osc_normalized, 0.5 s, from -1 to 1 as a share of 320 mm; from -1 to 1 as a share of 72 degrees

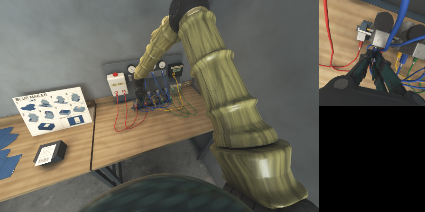R 841 -84 149, 13 0 -99, 3 -100 1, 13. Base. Head -17 44. Camera 127 -24 760, 69 -21 -69, -29 -96 0

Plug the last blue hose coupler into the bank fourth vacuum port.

[0.013, 0.001, 0.001, 0.002, 0.002, 0.003, 1.00, 0.000, 0.000, 0.000, 0.000, 0.000]
